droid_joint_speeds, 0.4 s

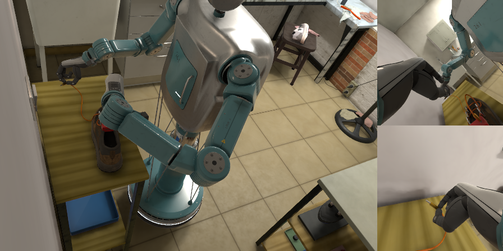R joints 12 22 -20 111 -2 -71 79, 509 -225 88, 34 35 -87, 74 -67 2, 0, tips 18 37 107, 19 53 108, 6 43 68. L joints 66 49 -61 104 131 -59 -62, 394 74 306, -8 -52 -85, 15 83 -53, 7, tips 15 -31 124, 15 -62 125, 7 -44 74. Torso joints 408. Base. Camera 604 781 1010, -42 -54 -73, -89 38 23

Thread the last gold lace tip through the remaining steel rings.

[0.05, 0.23, -0.06, 0.16, 0.59, 0.26, -0.41, 1.00, 0.000, 0.000, 0.000, 0.000, 0.000, 0.000, 0.000, 0.000, 0.000, 0.15, -0.19, -0.07, -0.13, -0.15, -0.12, 0.02, 0.93, 0.000, 0.000, 0.000, 0.000, 0.000, 0.000, 0.000, 0.000, 0.000, 0.000, 0.000, 0.000, 0.000]
